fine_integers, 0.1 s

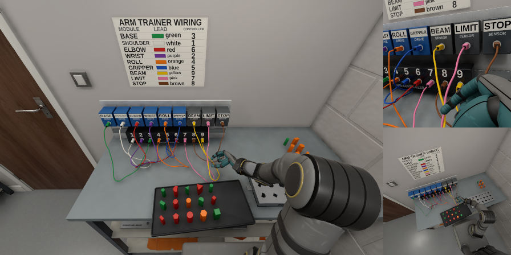R 450 58 118, 10 79 -60, 99 -2 13, 13, tips 13 21 104, 13 58 105, 5 36 62. Base. Camera 25 158 667, 77 -1 -63, -1 -100 0
44998,5792,11789,-16719,-17424,-9686,1293,1326,2145,10430,1309,5769,10545,525,3628,6208,0,0,0

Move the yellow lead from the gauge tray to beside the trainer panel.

43009,3177,10383,-16065,-19531,-6979,1336,1335,2132,10432,1302,5794,10552,568,3698,6216,1,-19,0
